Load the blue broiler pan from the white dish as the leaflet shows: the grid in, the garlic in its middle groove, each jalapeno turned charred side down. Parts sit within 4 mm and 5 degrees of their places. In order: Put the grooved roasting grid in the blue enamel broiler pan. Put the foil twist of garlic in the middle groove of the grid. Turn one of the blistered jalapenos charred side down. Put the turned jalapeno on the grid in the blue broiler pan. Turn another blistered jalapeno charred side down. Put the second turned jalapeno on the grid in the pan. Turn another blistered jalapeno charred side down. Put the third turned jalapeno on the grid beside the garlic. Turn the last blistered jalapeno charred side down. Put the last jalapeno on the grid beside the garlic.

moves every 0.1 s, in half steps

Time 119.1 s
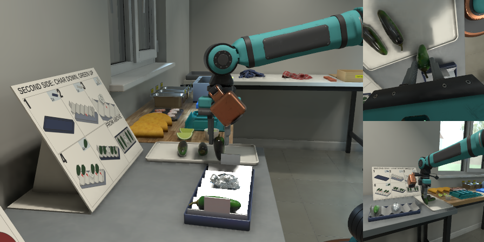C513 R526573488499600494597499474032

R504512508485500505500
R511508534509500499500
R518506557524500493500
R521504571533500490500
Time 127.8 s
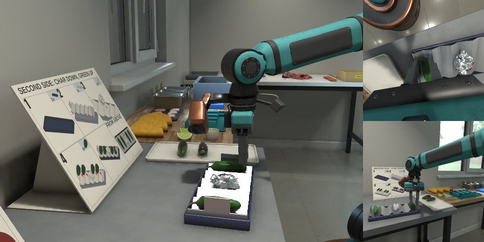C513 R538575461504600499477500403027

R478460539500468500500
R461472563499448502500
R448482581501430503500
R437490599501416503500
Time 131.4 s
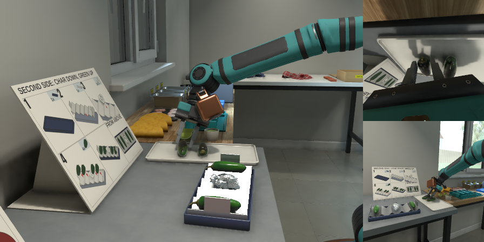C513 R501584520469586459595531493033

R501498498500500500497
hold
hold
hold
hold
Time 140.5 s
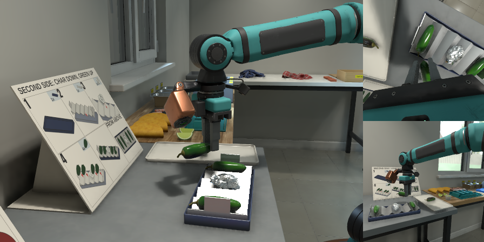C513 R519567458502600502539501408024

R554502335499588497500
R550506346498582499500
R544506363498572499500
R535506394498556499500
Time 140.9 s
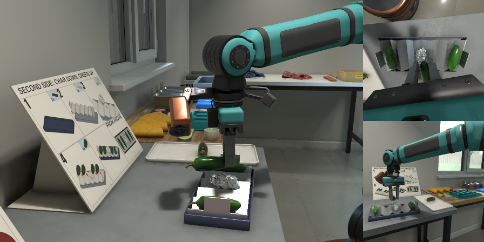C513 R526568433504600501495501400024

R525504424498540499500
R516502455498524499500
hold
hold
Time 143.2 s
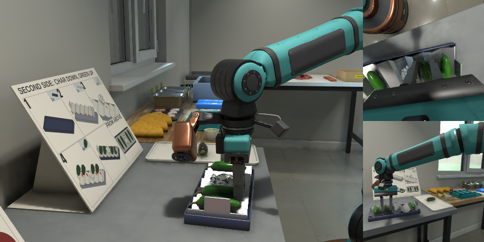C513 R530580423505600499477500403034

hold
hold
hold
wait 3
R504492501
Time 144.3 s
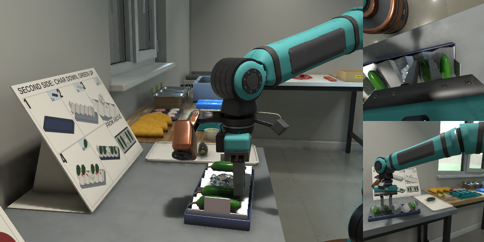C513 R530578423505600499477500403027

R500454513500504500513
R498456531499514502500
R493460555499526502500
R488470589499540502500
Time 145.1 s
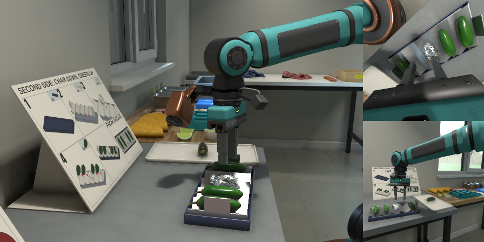C513 R526569447503600497442499419040

R475498672504580501500
R473498671504580501500
R473498671506580502500
R473498671506580502500
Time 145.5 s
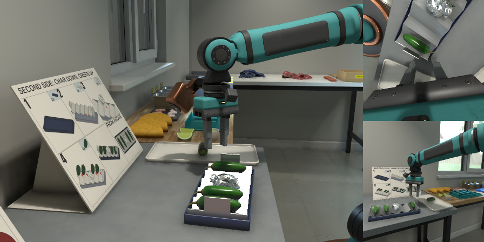C513 R521569474501600497413499451040

R476498670506578502500
R478500658504572499500
R481500638504564499500
R485500607504550499500
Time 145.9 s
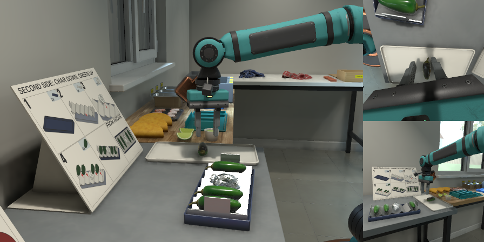C513 R517569499500600498401500490040

R490498577504536499500
R494498547
R498498523502510501500
R499498508502504501500
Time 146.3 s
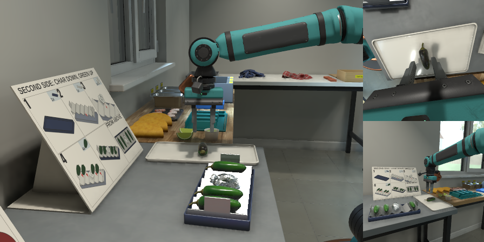C513 R516569508500600499400500505040

R501498503
hold
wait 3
R503498497
hold
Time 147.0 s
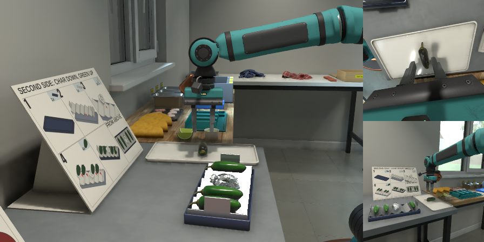C513 R516569509500600500400500506040

hold
hold
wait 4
R499508496512500489500
R498522489527498478500
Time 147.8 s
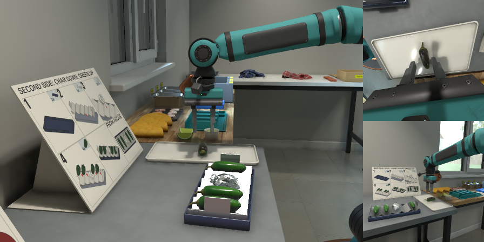C513 R516570508502600503400502506040

R492538480548496462500
R491550478560492451500
R495556483557490452500
R502558494545490463500
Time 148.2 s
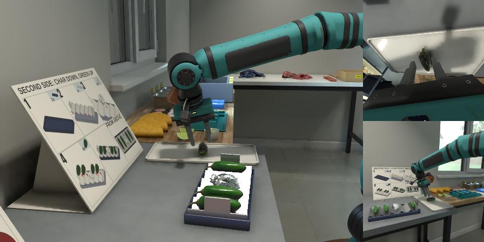C513 R515578505525592531403524506040

R508548503530494477500
R510534508515496488497
R508520507506498496496
hold
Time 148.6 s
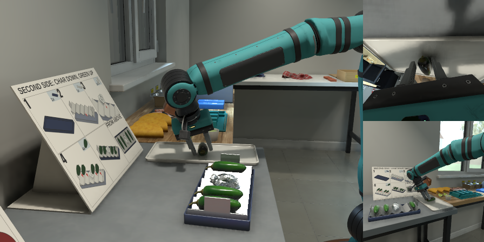C513 R516584506531586540405531506040

hold
hold
hold
R502498501500500500497
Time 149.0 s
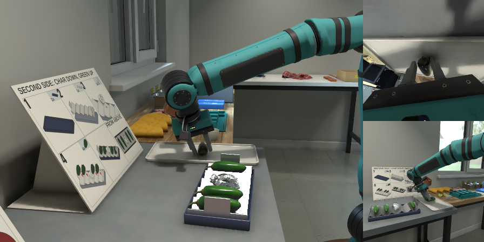C513 R516584506531586540405531506033

hold
R502498501500500500497
hold
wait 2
R500490500483500507500
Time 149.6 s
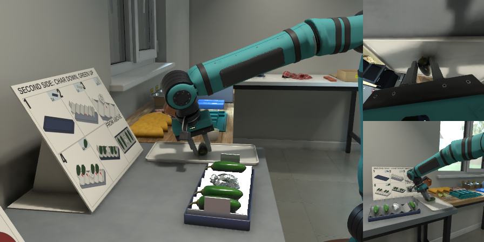C513 R516584506531586540405531506031

R499484502465502515500
R500474511447504524496
R503468520435506528509
R503462529429508532500
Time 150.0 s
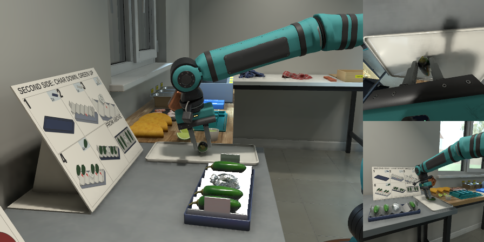C513 R516581508521597513402521501031

R501460532427512532500
R501460534425514531500
R500462536426516529500
R502464537428514523500
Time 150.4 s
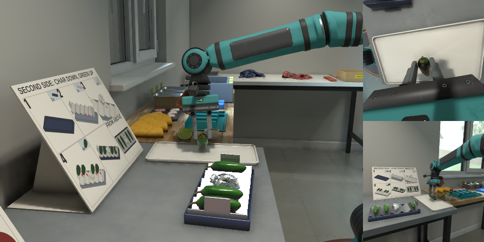C513 R516576514504596472400505503031

R503468539436512518500
R503478539454508511500
R504486537
R504490536
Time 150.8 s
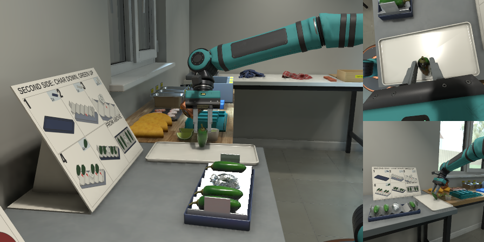C513 R516573520497586449400500507031

R505490534499500502500
R504488536513500500500
R504488536526500499500
R504490536537500496500
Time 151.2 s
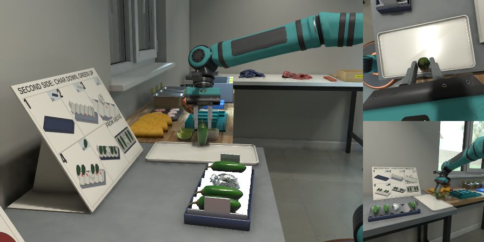C513 R517571526497589455400500507031

R504494537546500497500
R504498537550500496500
R504502537550500496500
R504508536550500496509
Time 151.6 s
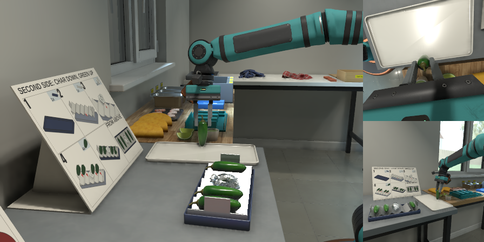C513 R517571531499598480400500507031

R503512535550500496500
R504518531550500496500
R503518527547500498500
R502516511
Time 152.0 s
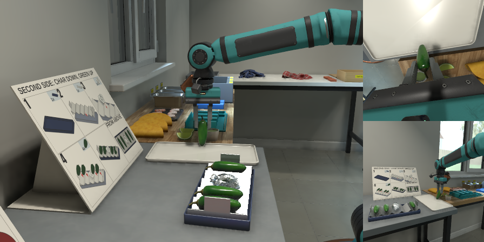C513 R517574537501600506400500507032

R501512492515498501500
R500508464493498502500
R500506441476500502500
R499504425465500503500
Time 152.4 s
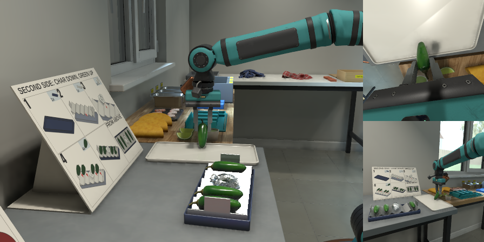C513 R517575531500600503400500507031

R496504420461500503500
R496512433466498505500
R498520451472498507500
R500530475483496513500
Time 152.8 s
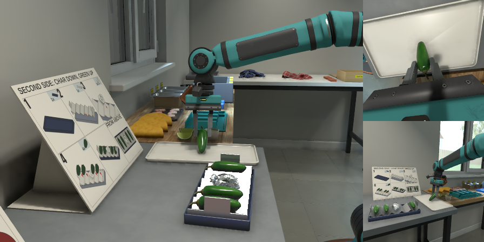C513 R516578521498599485400498506032

R502534494490496516500
R502534505498498518500
R504532508500500519500
R502524507502502520500
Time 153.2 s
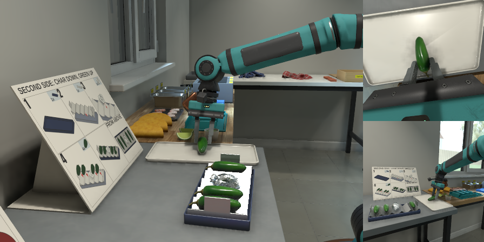C513 R516583522488598483401489505032

R502516505502504518510
R501508503502504511509
hold
hold
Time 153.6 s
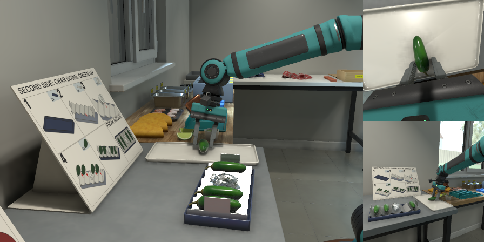C513 R516585522482597484402483506041

R501498496500500500500
R504496489500500487500
R507494475502502475497
R504494453511502470500
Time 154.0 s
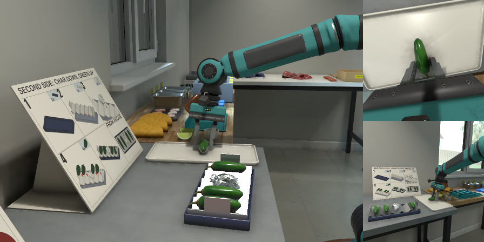C513 R517585520489598485401490507038

R502496435520502473497
R499496432526500481500
R498496440525500490500
R499498460517500495500
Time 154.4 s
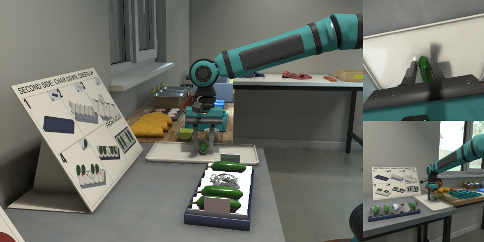C513 R516584510499600497400500507035

hold
hold
hold
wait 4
R501496496
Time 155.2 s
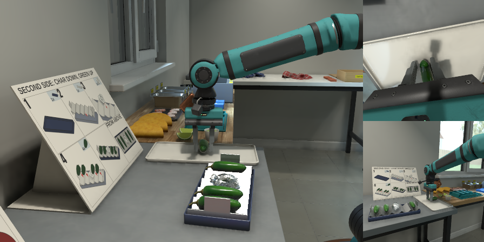C513 R516585509500600499400500507035

R500496494501502498486
hold
R501498496
hold
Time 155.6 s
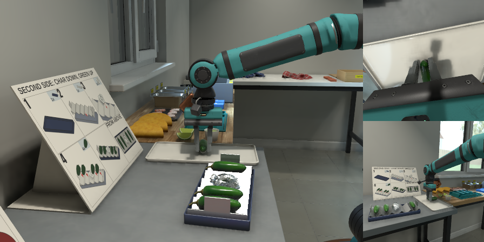C513 R516584508501600500400501508025

hold
R503498499499500502495
hold
hold
hold
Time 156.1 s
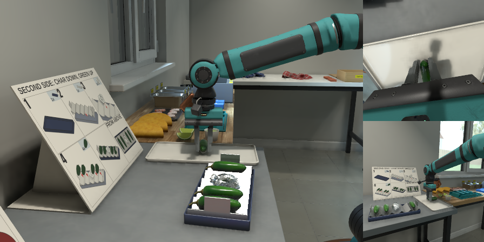C513 R516584508500600499400500508024

R500488500
R500476500
R503456499
R504438495502496501500
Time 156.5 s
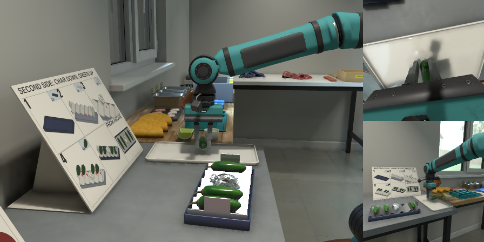C513 R516581508500600499400500508024

R509428482500486500500
R513426462500474500500
R523438434498456499500
R532454410498438499500
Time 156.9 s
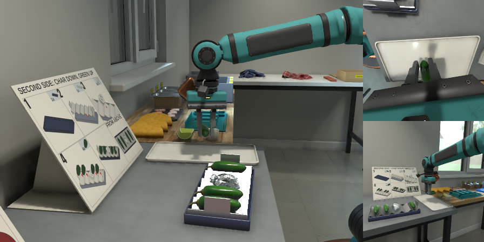C513 R518570501500600500400500491025

R539472384498422499500
R544484369496412499500
R548490360496406499500
R551494357494402498500
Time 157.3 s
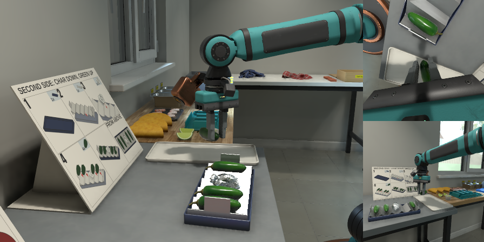C513 R525567481501600499416501446025

R551498355495400496500
R551502357495402496500
R547504368497410497500
R541506383497420497500
